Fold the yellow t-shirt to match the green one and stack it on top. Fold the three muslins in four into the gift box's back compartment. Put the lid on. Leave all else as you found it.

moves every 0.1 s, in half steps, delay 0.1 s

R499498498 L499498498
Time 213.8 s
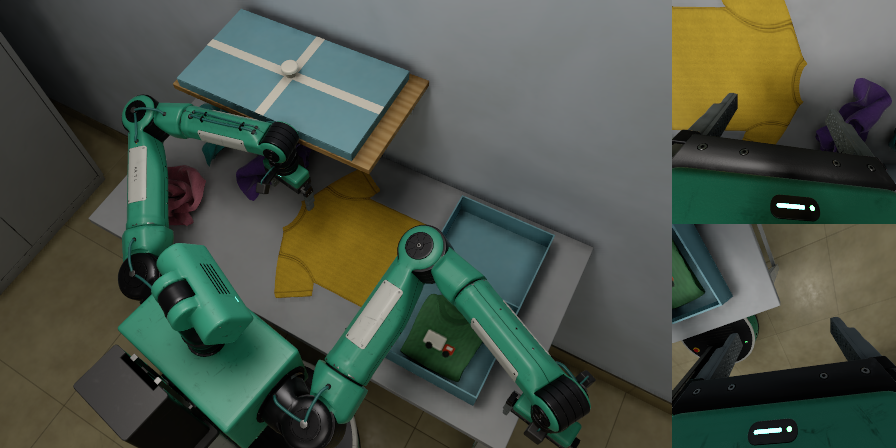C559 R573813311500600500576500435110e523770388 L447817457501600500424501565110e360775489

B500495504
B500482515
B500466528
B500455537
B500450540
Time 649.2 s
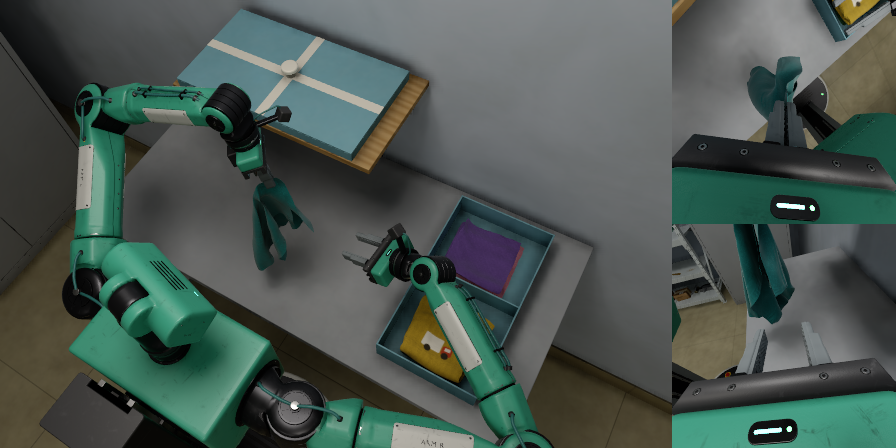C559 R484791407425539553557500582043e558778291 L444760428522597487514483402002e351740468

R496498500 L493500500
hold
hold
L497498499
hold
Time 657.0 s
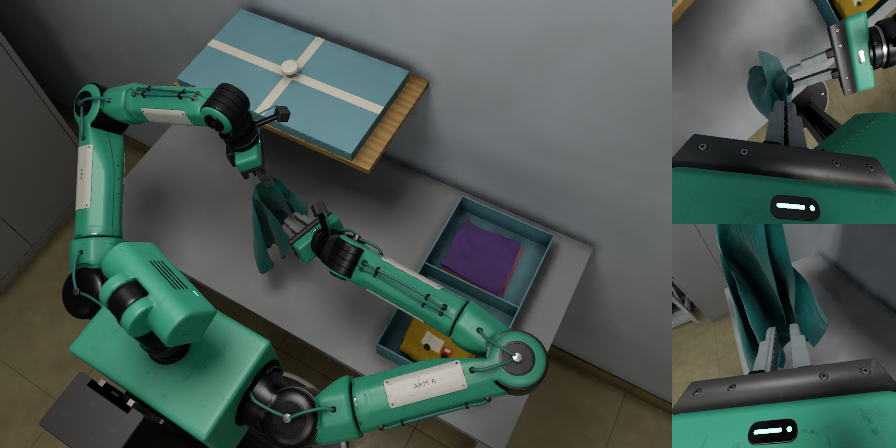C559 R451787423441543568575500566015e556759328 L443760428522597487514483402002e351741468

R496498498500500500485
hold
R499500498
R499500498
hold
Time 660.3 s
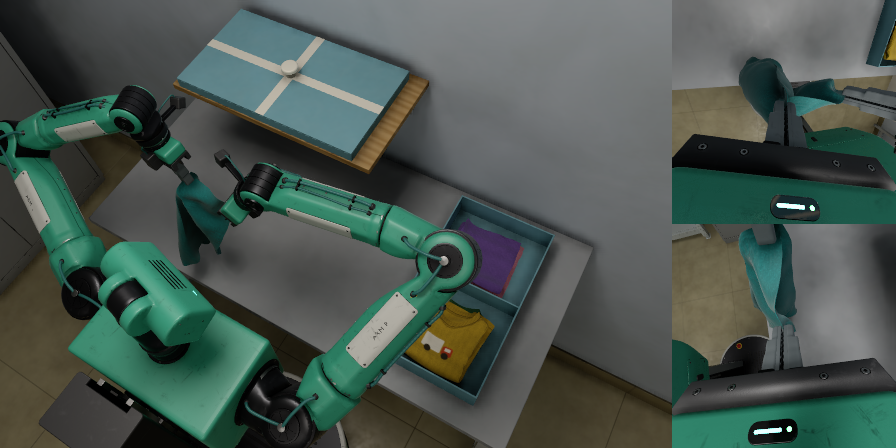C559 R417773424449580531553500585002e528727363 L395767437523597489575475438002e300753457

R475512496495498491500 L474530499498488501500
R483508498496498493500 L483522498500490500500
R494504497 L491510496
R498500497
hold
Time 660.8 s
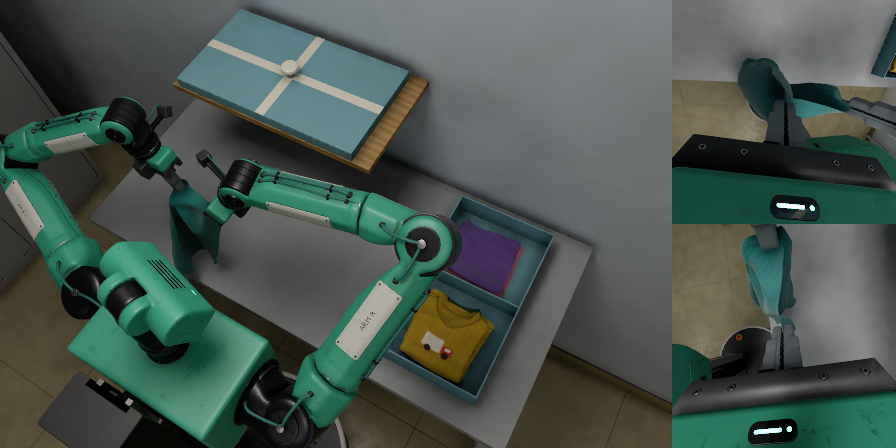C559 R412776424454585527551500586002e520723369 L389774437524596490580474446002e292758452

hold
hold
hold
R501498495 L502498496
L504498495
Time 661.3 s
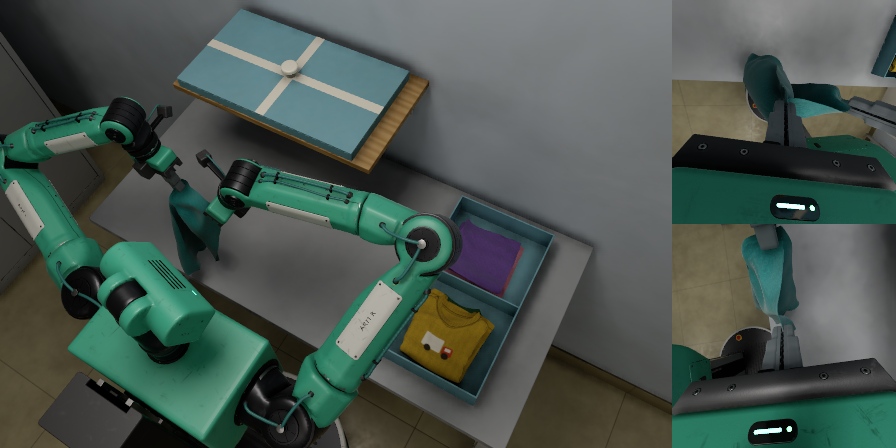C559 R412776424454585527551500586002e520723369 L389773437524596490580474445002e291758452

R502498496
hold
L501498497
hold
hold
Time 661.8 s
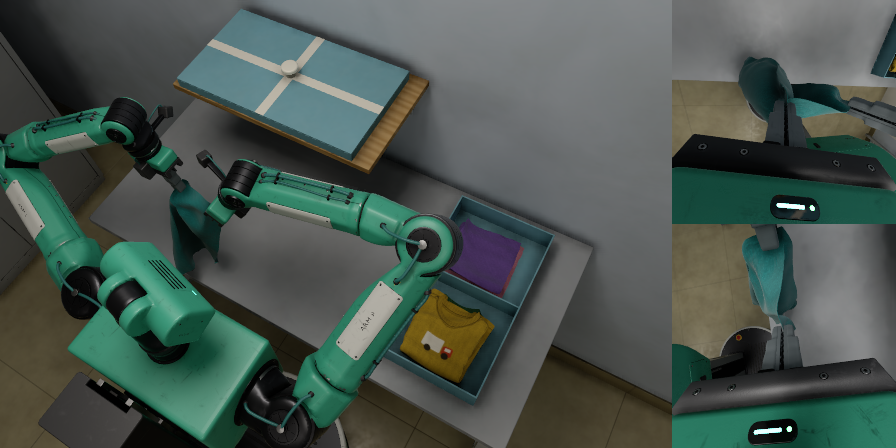C559 R412776424454585527551500586002e521723368 L390773437524596490580474445002e292758452

hold
hold
hold
hold
hold
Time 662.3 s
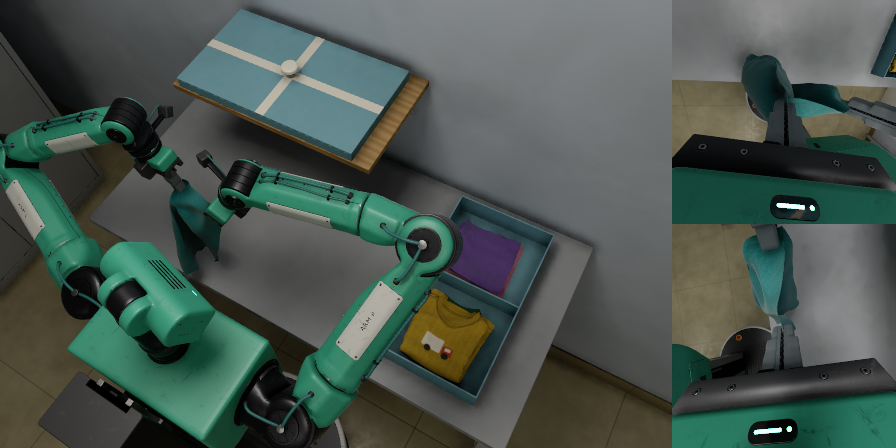C559 R412776424454585527551500586002e521723368 L390773437524596490580474445002e292758452

hold
hold
hold
hold
hold
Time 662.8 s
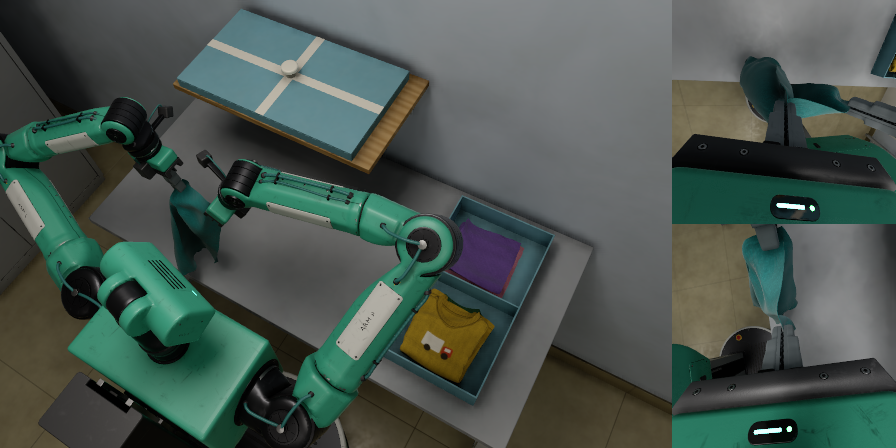C559 R412776424454585527551500586002e521723368 L390773437524596490580474445002e292758452

hold
hold
hold
hold
hold
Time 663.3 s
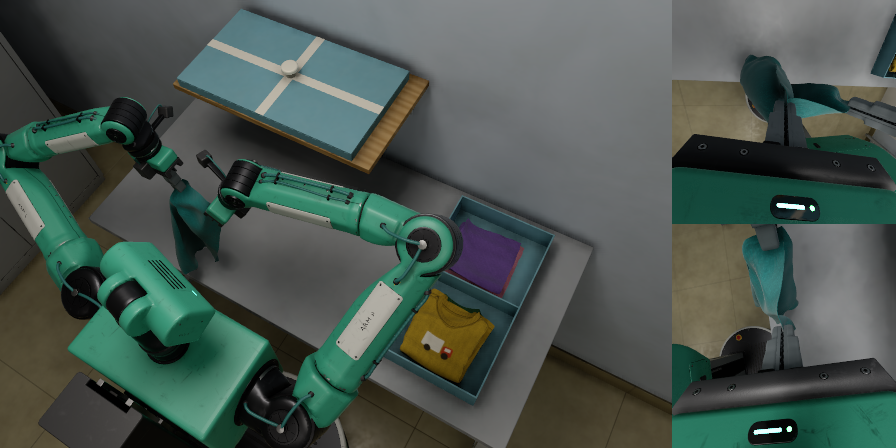C559 R412776424454585527551500586002e521723368 L390773437524596490580474445002e292758452

hold
hold
hold
hold
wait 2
R502504499 L503506501
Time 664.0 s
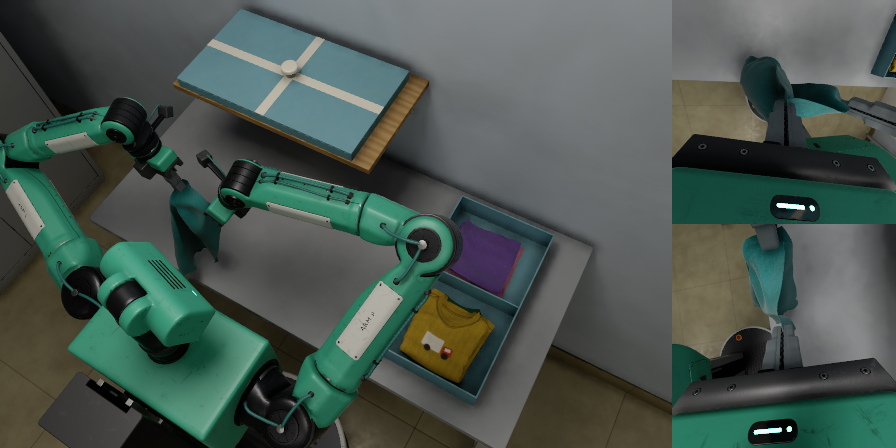C559 R412776424454585527551500586002e521723368 L390773437524596490580474445002e292758452

R502512503502500499500 L503514505501498502500
R503520510502500496500 L503522510503498501500
R504526511504502495500 L503530512502498499500
R505530513504502495500e492500507 L503534512502496499500
R507532512504502495500 L505536513503496498500
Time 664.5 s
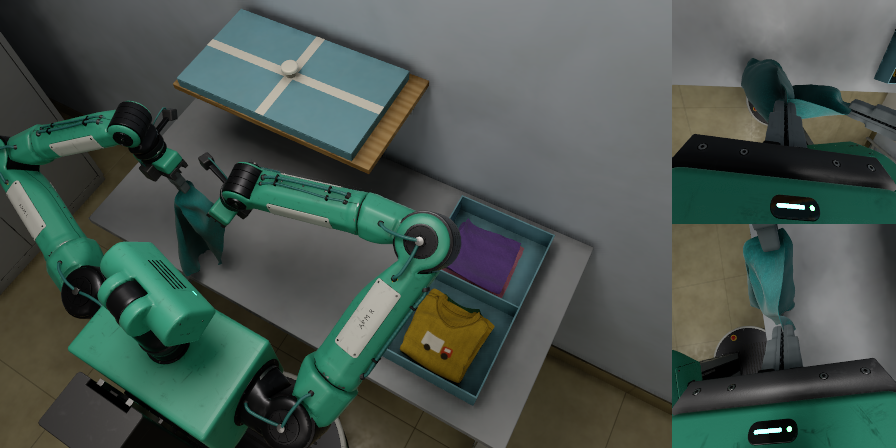C559 R413781426457585529552497585002e520724370 L390780440524597491581475446002e291760452

R507530512 L508536514504496500500
R510532513502500496500 L508536514504496500500
R510532513504502495500 L508536514
R510534513504502495500 L508536514502496499500e496508498
R510532513504502495500 L508534514503496498500e496506498
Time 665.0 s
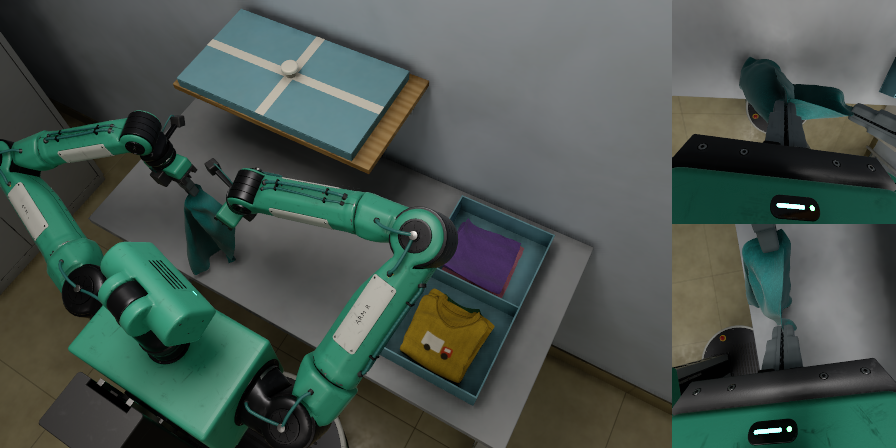C559 R415790431460586532553493584002e518725372 L392790444525597494582476448002e290764452

R512534512504502495500 L510534513
R512534512 L512536512504498500500
R513536514503500498500e501512509 L514536513504498500500
R514534513e500510507 L517534513503500498500
R515534510503500498500 L516536512503500498500
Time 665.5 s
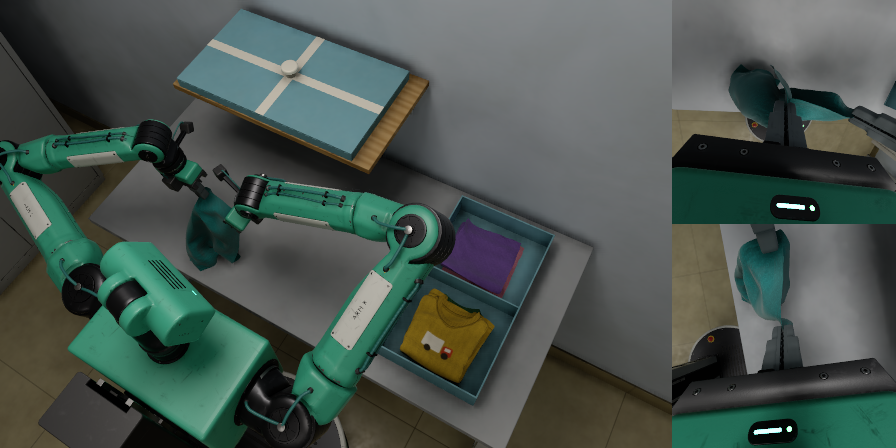C559 R418800435463586535553489584002e518727375 L395800449526596498583476449002e290767452

R518536510503502498500 L516536512
R518536510503502498500 L518534510503500498500
R519536509503502498500 L519534509503500498500
R519536509504500500500 L518534508503498498500
R520534507503500498500 L518532508503498498500
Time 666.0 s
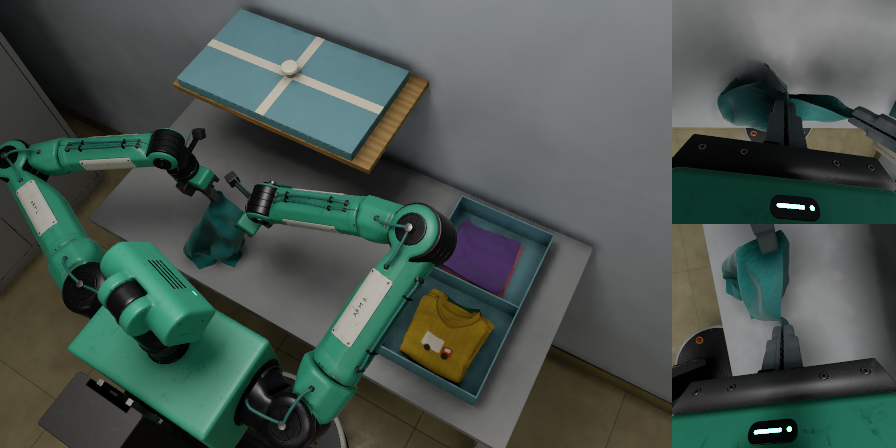C559 R423810439465586538554485583002e518731377 L400810452528596500582476449002e292770454

R519532505503500498500 L519532505503500498500
R518532503503502498500e505512504 L518532503e515504510
R519532501e504510502 L520532502
R522530499502500499500 L521530500503498501500
R524530498 L524530498
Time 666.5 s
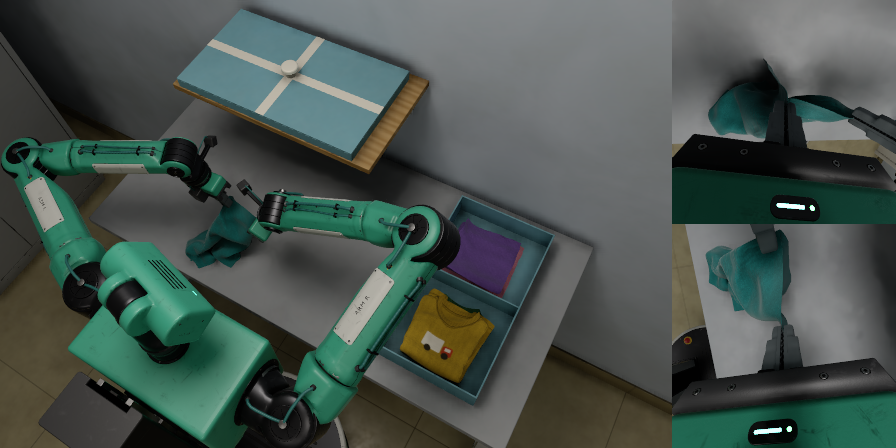C559 R428820440466585540554483582002e520735378 L405820454529596502582476448002e296771457

R526530494502500499500 L526530494501500502500
R528530493 L528530493
R530530492 L528528493503500501500
R529528490502500499500 L529528490
R531528489 L531528489501500502500
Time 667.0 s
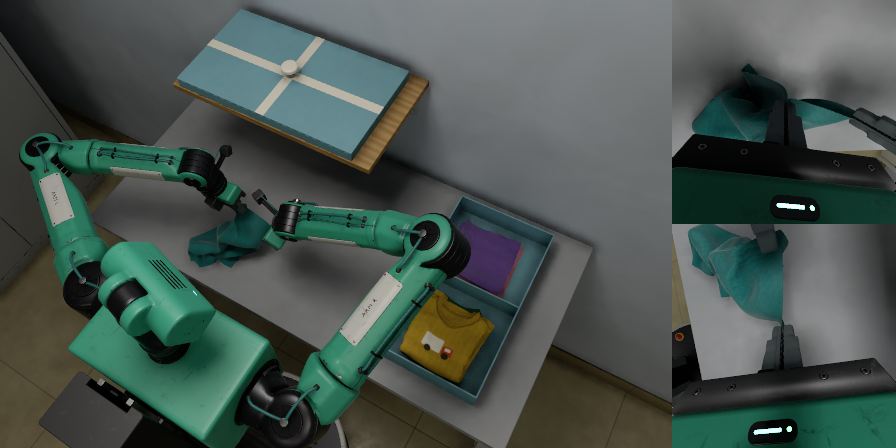C559 R435829440467585541554482582002e525740376 L412828453528596504583478448002e304774462

R531528489 L532530491
R532528491502502499500e519516489 L532528491
R532528491e516514488 L530528492503500501500
R529526490502500499500 L529528490e540504516
R529528490502500499500 L529528490501500502500e539508515
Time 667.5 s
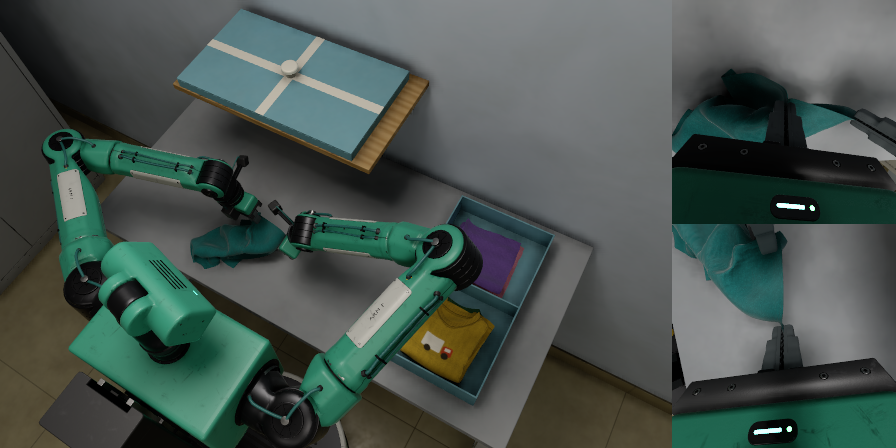C559 R443837438468585542555481581002e531745373 L420837451527596504583479448002e314777467

R529528490 L530526492e540512514
R530528492 L528528493499498503500
R528526493502500499500 L528528493
R527526491 L528528493
R529526490502500499500 L527528491501500502500
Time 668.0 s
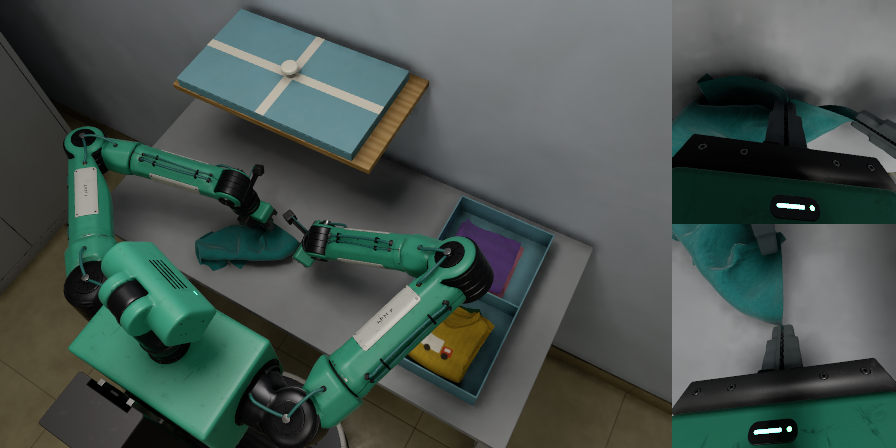C559 R451844436468584543555479581002e536751369 L429845450525597504584480449002e324780471

R529526490 L527528491
R529526490502502499500 L530528492499500503500
R528526493 L529528490
R530526492502500499500 L529526490
R529526490502500499500 L528526493501500502500
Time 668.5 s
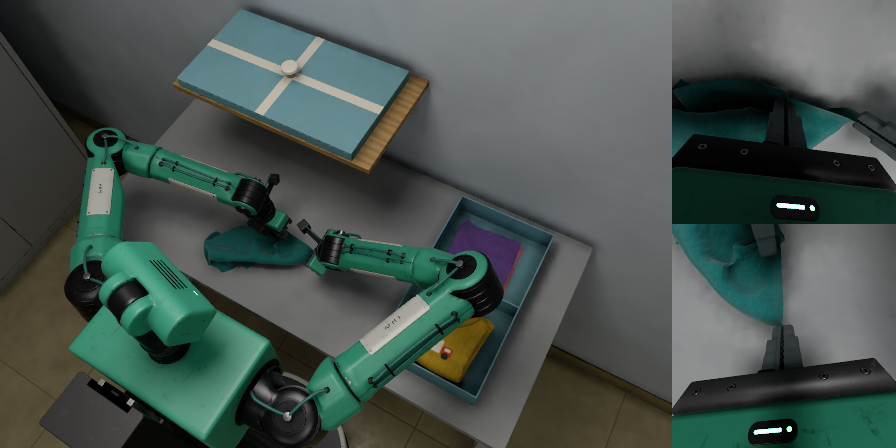C559 R459852434469584544555478581002e541757365 L436853448523597503584482449002e335785473

R527522491 L527524491
R524522490502500499500 L525524492
R521518492 L519518493500500500500
R515512494 L515512494
R507504496 L507506496
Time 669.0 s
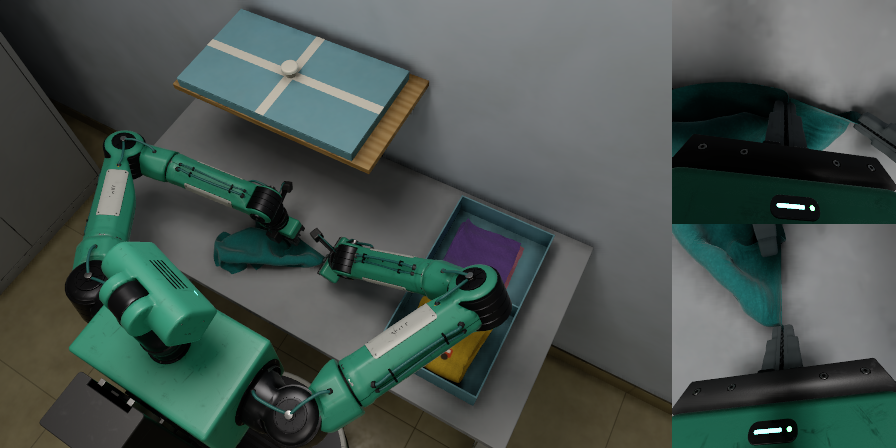C559 R466858432469584545555477580002e545762360 L443859446522597503584482449002e343789473

hold
hold
hold
L499498498501500502500
L499498498499500503514
hold
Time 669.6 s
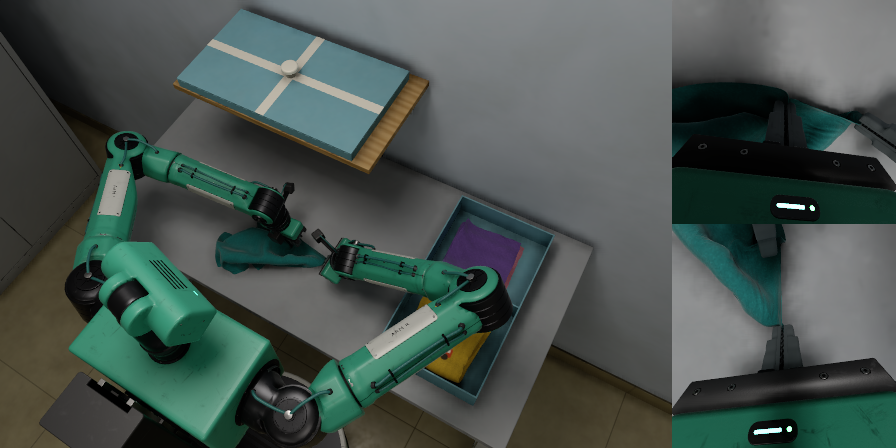C559 R467858432469584545555477580002e545762360 L444860446522598503584483448004e345789473

hold
hold
L499498498502500499508
hold
hold
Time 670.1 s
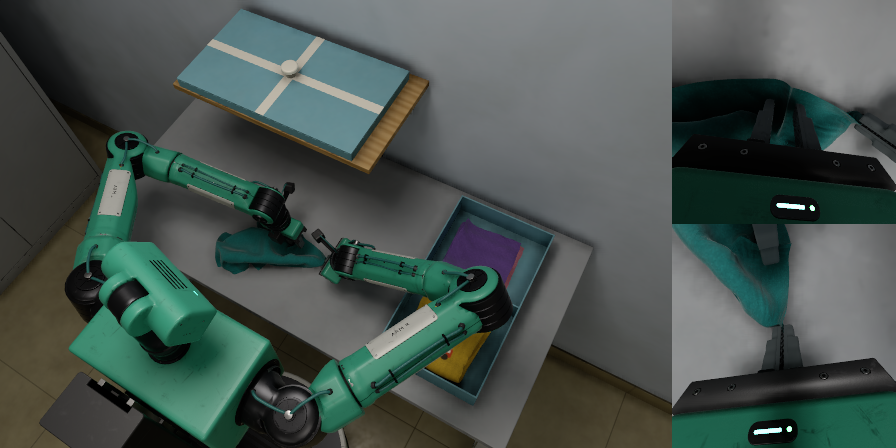C559 R467858432469584545555477580002e545762360 L444860446522598503584483449024e345789473

L499500498500500500496
hold
L499498498500500500508
R501500497 L499494498
R504500495 L500492500
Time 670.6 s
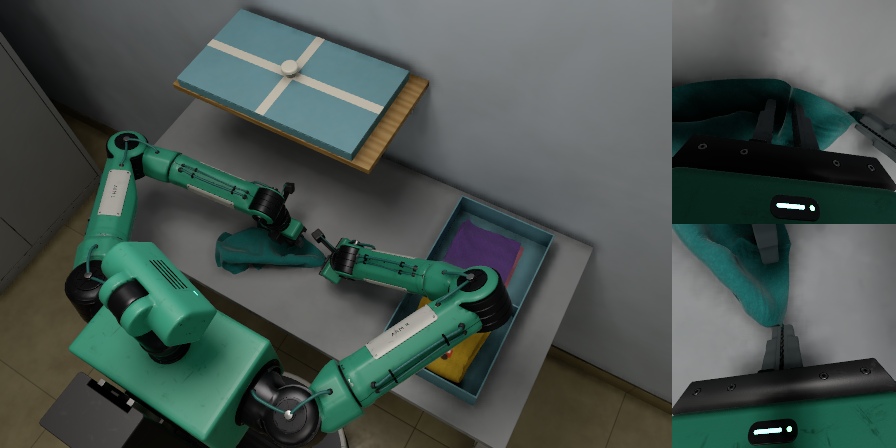C559 R467858432469584545555477580002e545762360 L444860446522598503584483449028e345789473

R506500494e497490502 L498492501500500504500
R507498496e497490502 L497492502501500509500
R505498497 L495492503503500510500
R506498499 L494492506503500510500
R506500499e502504496 L494494506502500511503
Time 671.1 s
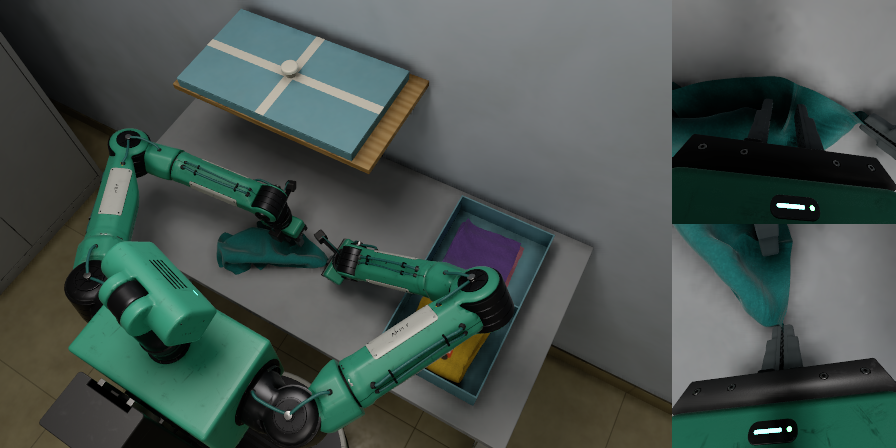C559 R468858431469584545555477580002e545761359 L443858447516599505585489448028e347787474

R506500499e507512492 L494496506501500509503
R505500497e507516492 L492498507502500508500
R503500498e508516490 L492498510503498510500
R503504498e506512494 L492500510503498510497
R503506498e502508499 L493502508503500510508
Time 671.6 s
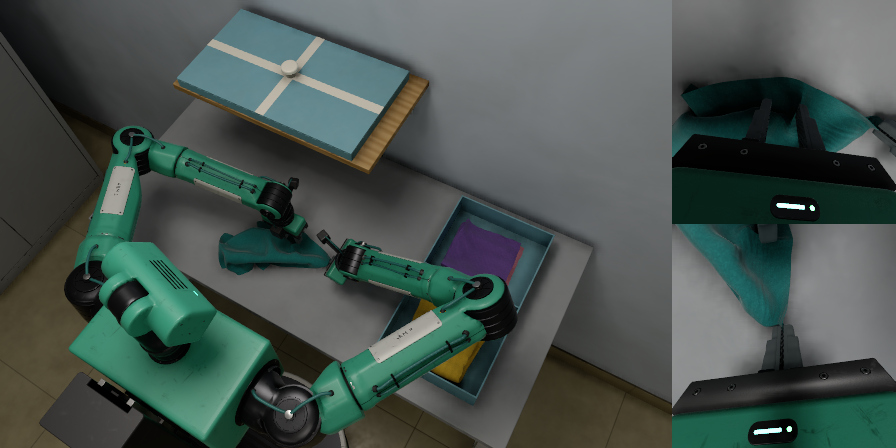C559 R470859431469584545555477580002e547764356 L441858449507600506586497449028e350786474

Re498504504 L493500504
hold
hold
hold
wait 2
R499500498500500500514
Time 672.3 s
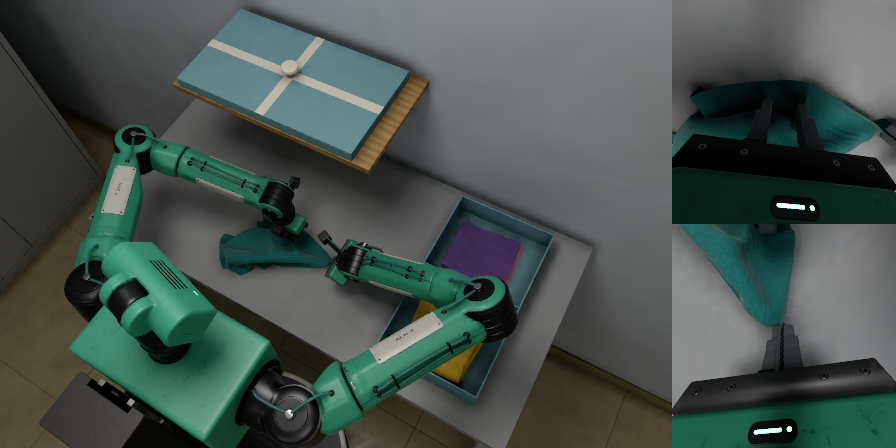C559 R470859431469584545555477580002e548765356 L440858450504600507586501449029e351785474

hold
hold
R499498498
R499498498500500500504
hold
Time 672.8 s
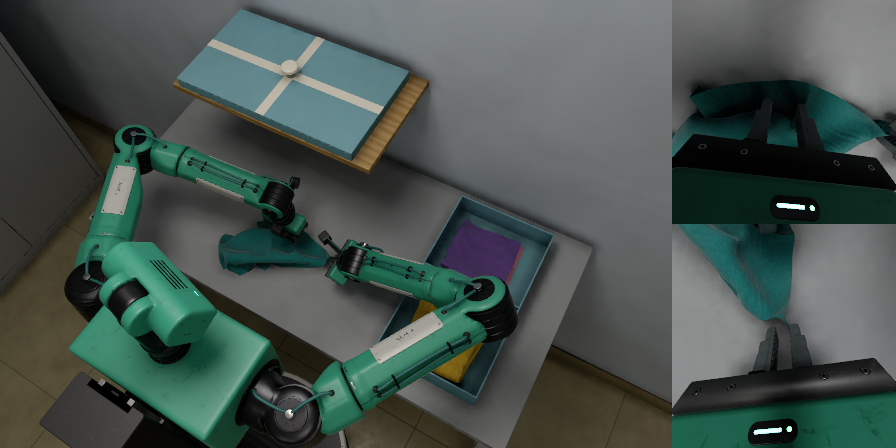C559 R470860431469584545555477580020e548765356 L440859450504600507586501449029e351785474

R499496498500500500494 L504498500
L511500503
R501492495500500500508 L514500504
R504486491 L516500504501500497500
R506478490502500499508 L516500504e516494500
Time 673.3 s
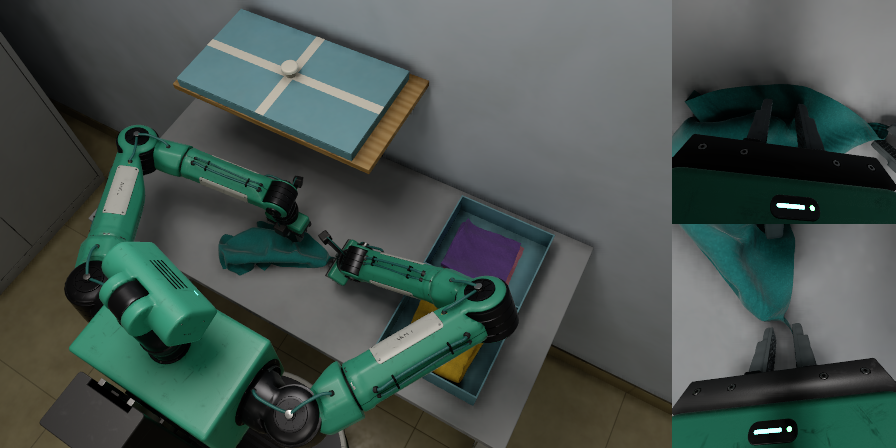C559 R471858431469584545555477580024e548764355 L443859451504600507586501449029e353785474

R505470488 L514502504e516496500
R506466487500500500503e505482481 L508502502
R506468487 L504502500
R502470487500500500503 L504502500
R501470486 L503504501
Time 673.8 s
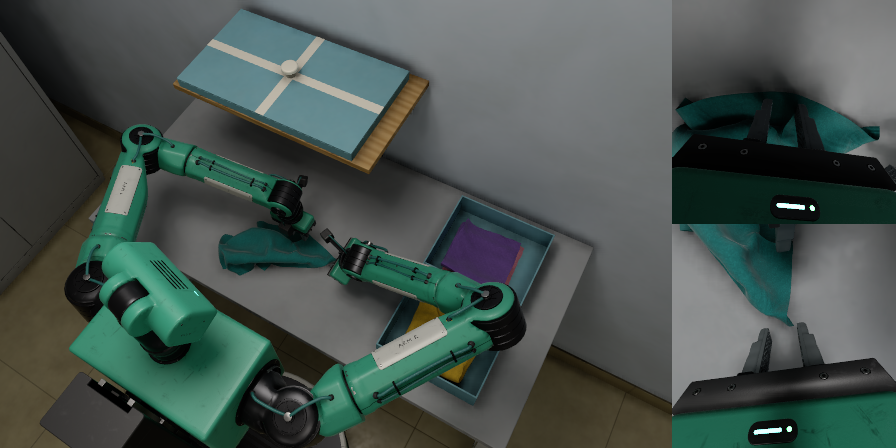C559 R473851428469584545555477580035e550759350 L446860452505600508586500449029e356785474

R501470486500500500503
R499470487 L502502499
R498474489 L502502499
R499480491
R499488494 L499500498
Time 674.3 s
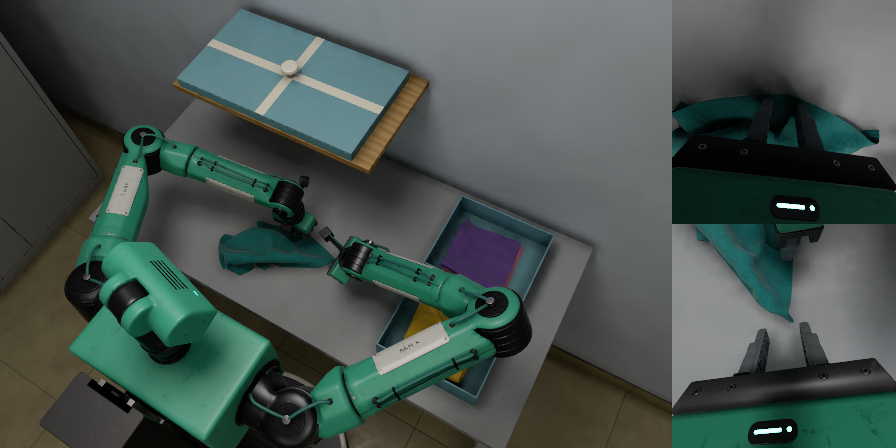C559 R473843425469584545555477580038e550754345 L447861452505600508586500449029e357785474

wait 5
R497500499
hold
R497498499
hold
hold
hold
L499500498
L499504498
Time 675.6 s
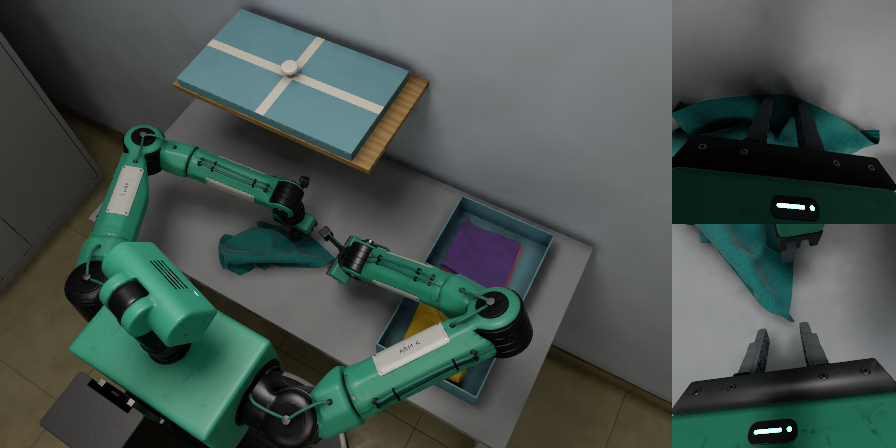C559 R473843425469584545555477580038e550753345 L447861452505600508586500449029e357786474

L499506498
L498504501
L498504501
hold
hold
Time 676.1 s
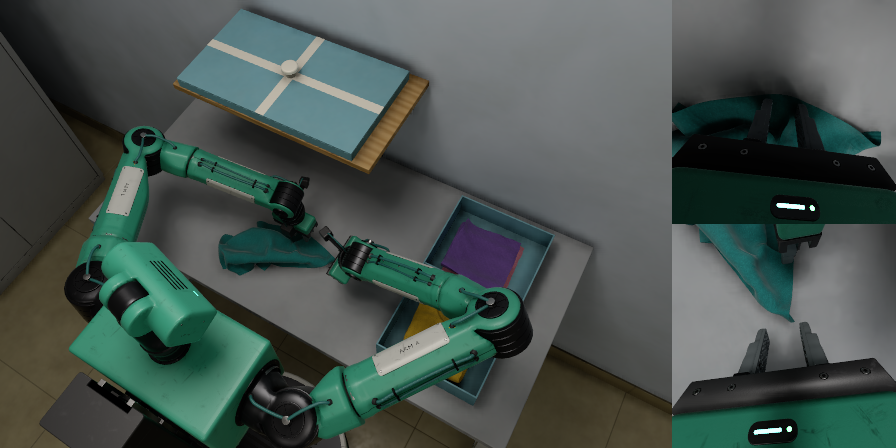C559 R473842424469584545555477580038e550753345 L447862452505600507586500449029e357786474

hold
L499506498
hold
L498504501
L498504501501500502490
L498504501501500502490
hold
L498504501500498500503
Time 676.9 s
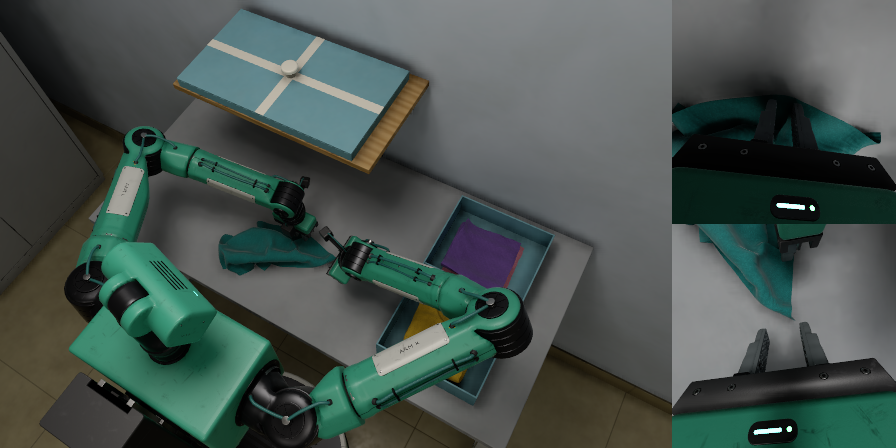C559 R473843424469584545555477580038e550753345 L447862452505600507586500448019e357786474

L498504501500498500493
L498504501500500500490
hold
hold
L497504499503500501493
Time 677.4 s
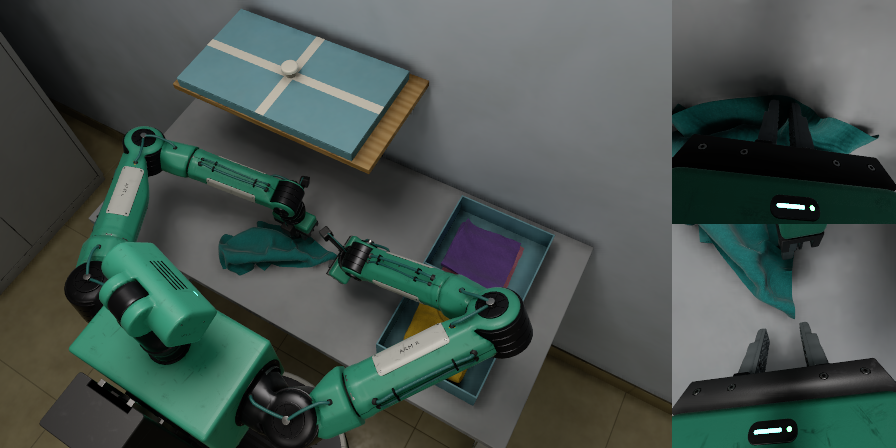C559 R473843424469584545555477580038e550753345 L447862452505600507586499449013e357786474

L499504498503500501493
L499504498500500500495
L497506499500500500495
L497504499
hold
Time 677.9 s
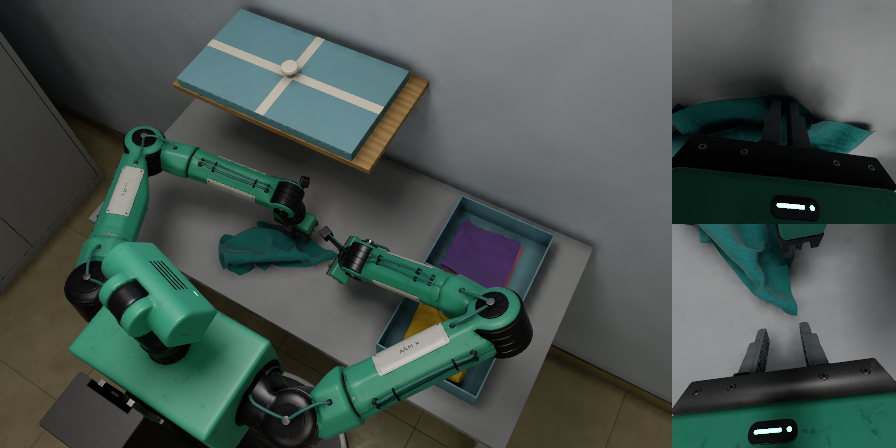C559 R473843424469584545555477580038e550753345 L447862452505600508586500449008e357786474

hold
hold
L497496499
L496488498499502503500
L495484496
L497480495
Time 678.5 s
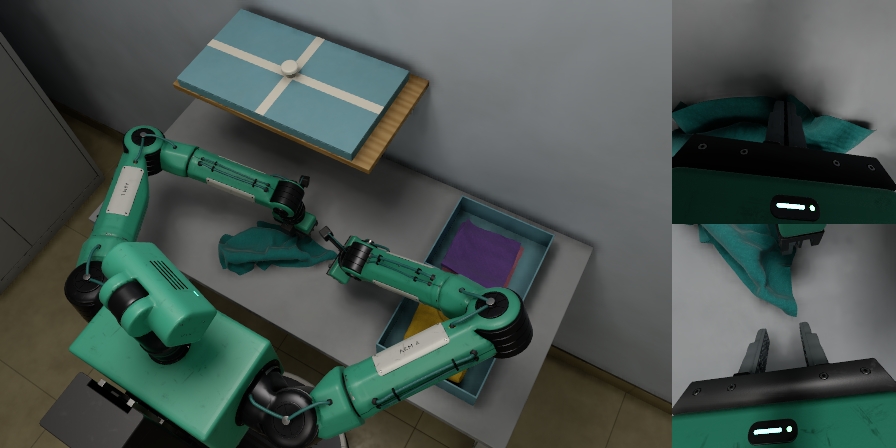C559 R473843425469584545555477580038e550753345 L447861452504600508586500449002e357786474

L494478494
L494478494
L496478493
L496480493
hold
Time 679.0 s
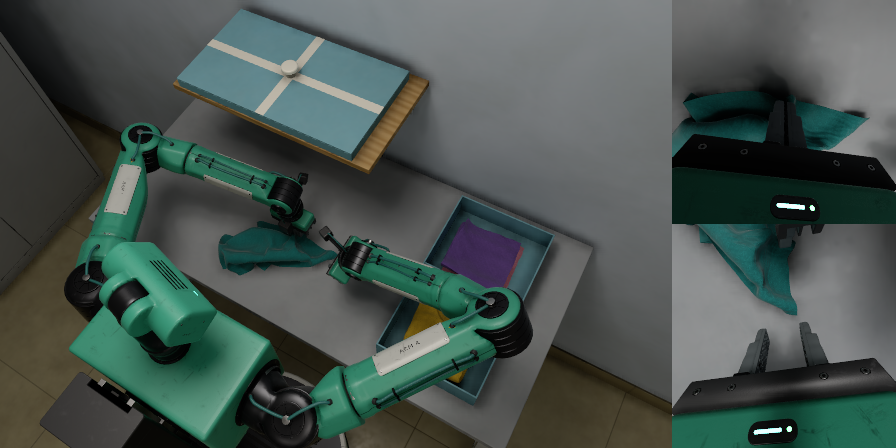C559 R473843425469584545555477580038e550753345 L446855451504600507586501448002e356783474

hold
hold
L499498498
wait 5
L499506498498498501500
L500512500496498500500
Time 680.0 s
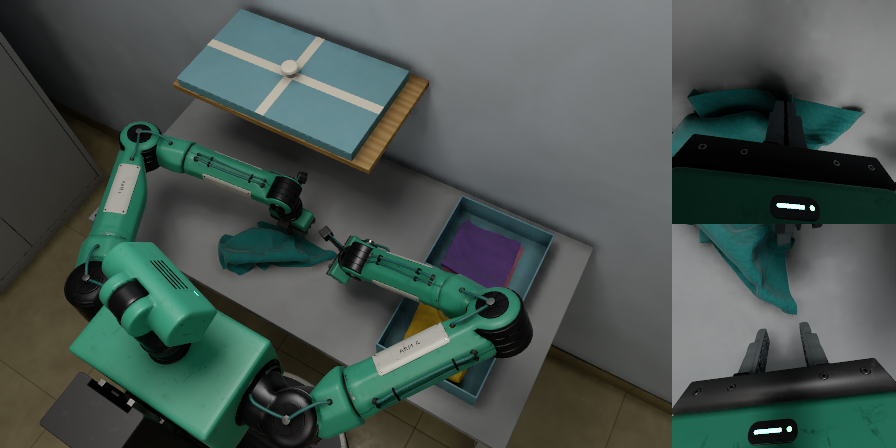C559 R473843425469584545555477580038e550753345 L446854451504600507586501448002e356782474

L501516502496500500500
L500514504497500502500
L502512503497500502500
L502512503494500501500
L502512503492500502500
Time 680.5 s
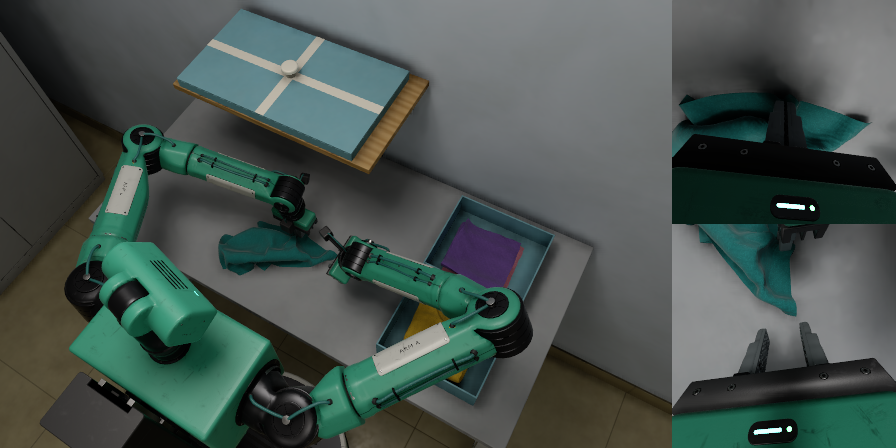C559 R473843425469584545555477580038e550753345 L446858452502600503586500449002e357785474

L502510503491500505514
L503506501
hold
hold
L497498499500500500510
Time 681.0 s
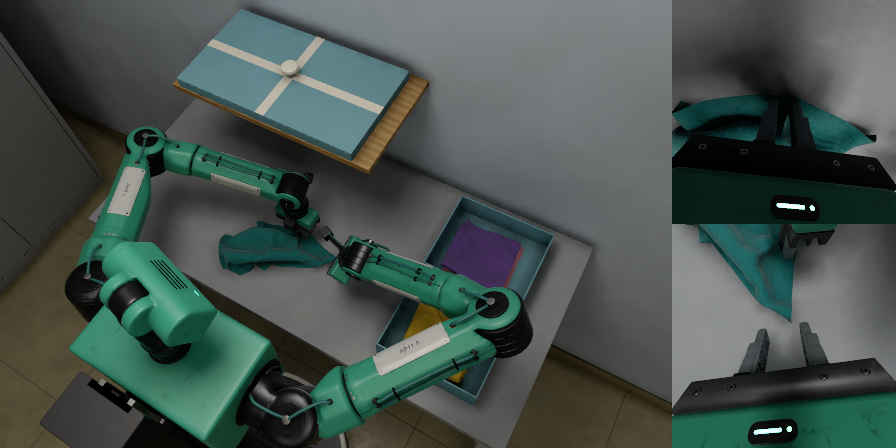C559 R473843425469584545555477580038e550753345 L447861452499600498586500449016e358787474

hold
L497498499500500500506
L499496498
L499494498
hold
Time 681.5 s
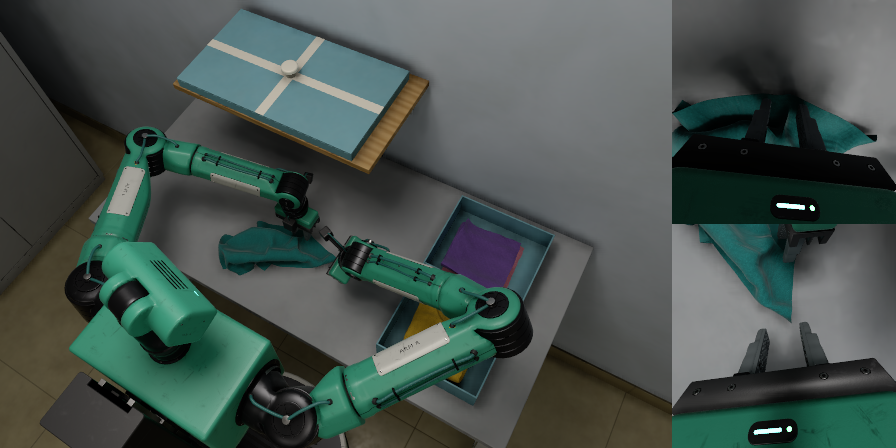C559 R473843425469584545555477580038e550753345 L447860452499600498586500449032e358787474

L499496498
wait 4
L497498499
hold
hold
hold
L500502500500500500503
L501504502
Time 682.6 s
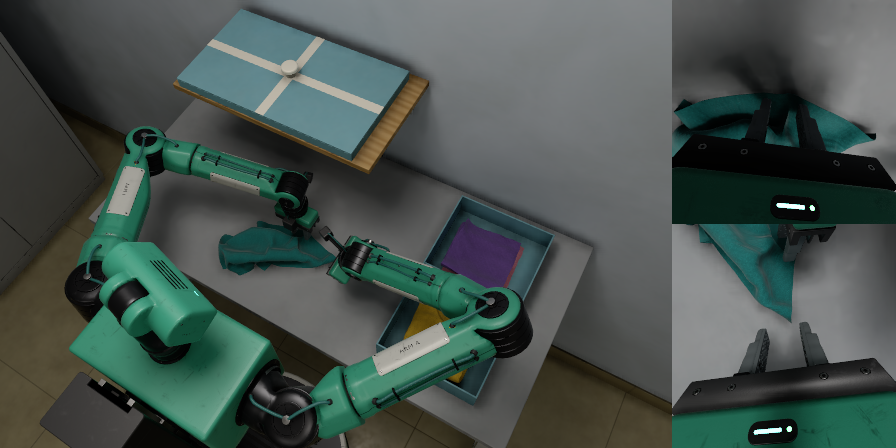C559 R473843425469584545555477580038e550753345 L447860453499600498586500449032e358786474

L502504503
L502502503
L498502501
L497500499
hold
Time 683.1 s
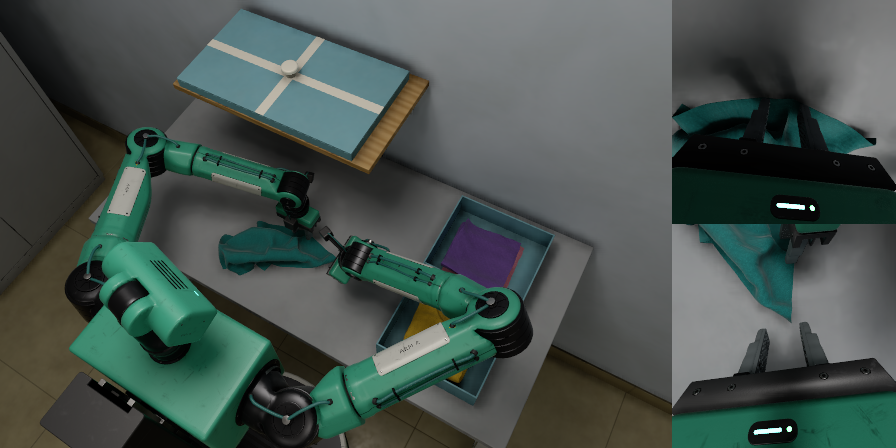C559 R473843425469584545555477580038e550753345 L447861453499600498586500449035e358787474

hold
L499500498
L499502498
L499504498
L499504498502500499497
L499506498502500499509
L497506499
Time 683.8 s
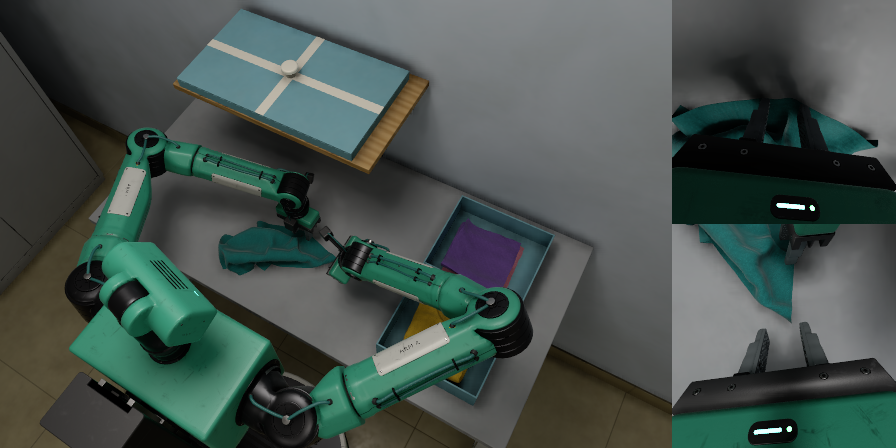C559 R473843425469584545555477580038e550753345 L447862453500600499586500449032e358788474

L497508499
L497506499499500503500
hold
hold
L497506499500500500494
